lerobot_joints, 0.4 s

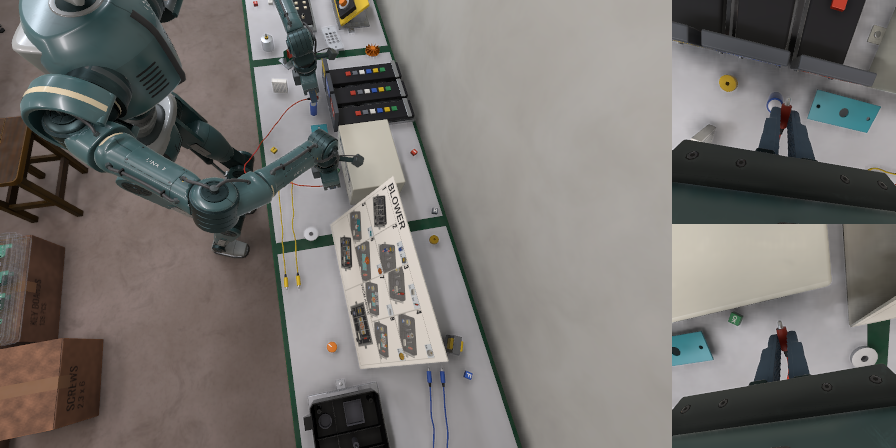R joints 86 28 -106 81 84 -65 41, 543 -131 78, 13 4 -99, 26 -97 -1, 10. L joints 78 43 -94 106 70 -79 80, 459 173 96, 14 3 -99, 25 -97 0, 11. Torso joints 430. Base. Camera 558 -592 948, 1 35 -94, 100 7 3
{"right_j1.pos": 85.9, "right_j2.pos": 28.1, "right_j3.pos": -106.1, "right_j4.pos": 81.1, "right_j5.pos": 84.4, "right_j6.pos": -65.3, "right_j7.pos": 40.5, "right_grip.pos": 9, "left_j1.pos": 77.9, "left_j2.pos": 42.8, "left_j3.pos": -93.8, "left_j4.pos": 106.2, "left_j5.pos": 69.8, "left_j6.pos": -79.5, "left_j7.pos": 80.3, "left_grip.pos": 10, "t1.pos": 429.7, "forward.pos": 0.0, "left.pos": 0.0, "turn_left.pos": 0.0}

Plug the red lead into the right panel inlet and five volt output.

{"right_j1.pos": 84.2, "right_j2.pos": 26.6, "right_j3.pos": -106.1, "right_j4.pos": 77.9, "right_j5.pos": 84.0, "right_j6.pos": -64.2, "right_j7.pos": 39.3, "right_grip.pos": 0, "left_j1.pos": 76.7, "left_j2.pos": 42.0, "left_j3.pos": -94.4, "left_j4.pos": 104.2, "left_j5.pos": 68.3, "left_j6.pos": -78.2, "left_j7.pos": 79.5, "left_grip.pos": 0, "t1.pos": 429.6, "forward.pos": 0.0, "left.pos": -0.2, "turn_left.pos": 0.0}
